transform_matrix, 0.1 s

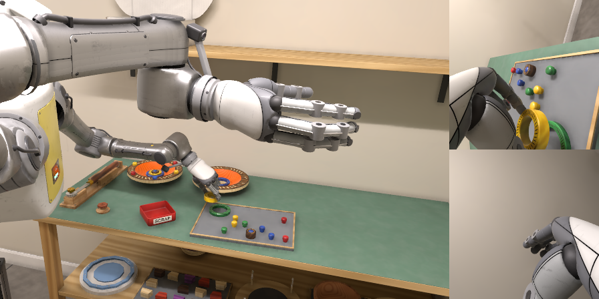R 552 -477 636, 100 -1 0, -1 -99 -13, 104, tips 9 -10 133, 25 112 135, 7 113 135, -11 113 131. L 597 311 97, 40 20 -89, -51 86 -4, 37, tips 12 -12 134, 16 -82 136, 7 -48 68, -11 -47 60. Base. Camera 285 -930 749, 26 90 -34, 96 -26 4
right matrix: 0.001 -0.013 1.000 0.552 -0.128 -0.992 -0.013 -0.477 0.992 -0.128 -0.002 0.636; gripper: 0.104; thumb: 0.009 -0.010 0.133; index: 0.025 0.112 0.135; middle: 0.007 0.113 0.135; ring: -0.011 0.113 0.131
left matrix: -0.761 -0.508 0.403 0.597 -0.470 0.861 0.195 0.311 -0.446 -0.041 -0.894 0.097; gripper: 0.037; thumb: 0.012 -0.012 0.134; index: 0.016 -0.082 0.136; middle: 0.007 -0.048 0.068; ring: -0.011 -0.047 0.060
base: 0.000 0.000 0.000

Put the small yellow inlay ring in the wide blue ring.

right matrix: -0.001 -0.014 1.000 0.552 -0.128 -0.992 -0.014 -0.478 0.992 -0.128 -0.001 0.636
left matrix: -0.700 -0.602 0.384 0.618 -0.551 0.798 0.244 0.361 -0.453 -0.041 -0.890 0.098; gripper: 0.022; thumb: 0.012 -0.024 0.133; index: 0.017 -0.070 0.133
